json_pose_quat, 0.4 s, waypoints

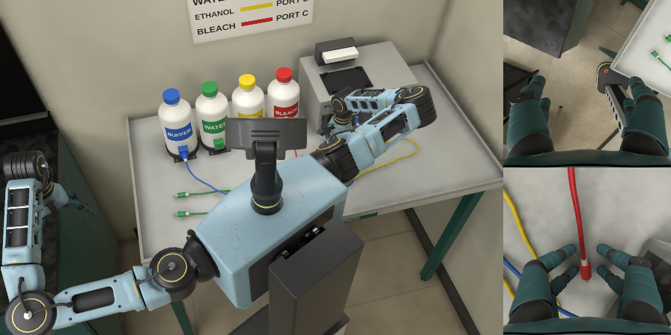R 314 -531 14, 0 0 -100, 98 -17 0, 27, tips 19 -23 130, 19 21 130, -19 22 130, -19 -21 130. L 409 366 316, 0 0 -100, 0 -100 0, 112, tips 19 66 131, 19 -66 131, -19 -66 131, -19 66 131. Base. Camera -389 349 1325, 50 -35 -79, -62 -79 -4
{"right": {"position": [0.314, -0.531, 0.014], "rotation": [0.000, -0.766, -0.643, -0.002], "gripper": 0.027, "thumb": [0.019, -0.023, 0.130], "index": [0.019, 0.021, 0.130], "middle": [-0.019, 0.022, 0.130], "ring": [-0.019, -0.021, 0.130]}, "left": {"position": [0.409, 0.366, 0.316], "rotation": [0.000, -1.000, 0.000, 0.001], "gripper": 0.112, "thumb": [0.019, 0.066, 0.131], "index": [0.019, -0.066, 0.131], "middle": [-0.019, -0.066, 0.131], "ring": [-0.019, 0.066, 0.131]}, "base": [0.000, 0.000, 0.000]}

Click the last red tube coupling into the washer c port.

{"right": {"position": [0.314, -0.531, 0.012], "rotation": [0.000, -0.767, -0.642, -0.002], "gripper": 0.040, "thumb": [0.019, -0.031, 0.132], "index": [0.019, 0.026, 0.131], "middle": [-0.019, 0.035, 0.133], "ring": [-0.019, -0.034, 0.133]}}
